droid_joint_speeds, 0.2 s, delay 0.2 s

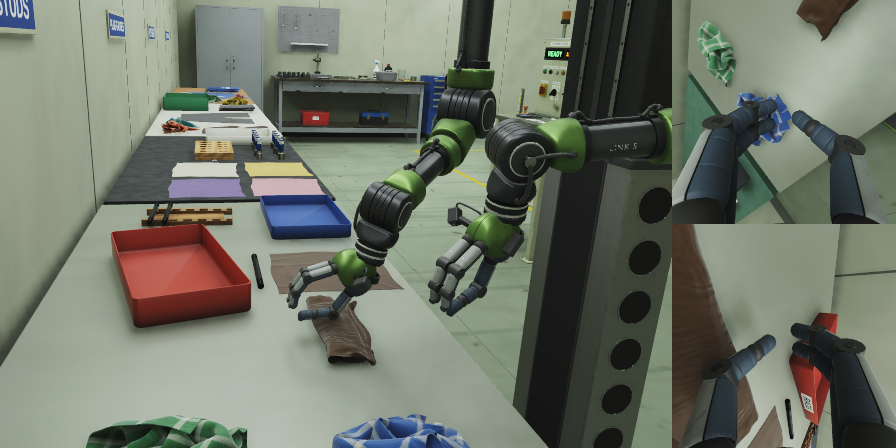R joints -42 -8 79 -13 -60 48, 451 -18 872, 84 0 -54, 54 0 84, 17, tips 0 -18 145, 12 16 147, -12 16 146. L joints -8 -42 125 10 -83 31, 270 206 971, 58 13 -81, -71 -41 -57, 17, tips 0 17 146, 12 -16 146, -12 -16 147. Torso joints 832. Base. Camera 609 937 1316, -21 -93 -29, -98 21 4

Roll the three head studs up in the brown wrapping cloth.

[-0.18, -0.11, 0.06, -0.04, 0.01, 0.20, 0.88, 0.000, 0.000, 0.000, 0.000, 0.000, 0.000, 0.000, 0.000, 0.000, 0.00, 0.00, 0.00, 0.00, 0.00, 0.00, 0.87, 0.000, 0.000, 0.000, 0.000, 0.000, 0.000, 0.000, 0.000, 0.000, 0.000, 0.000, 0.000, 0.00]
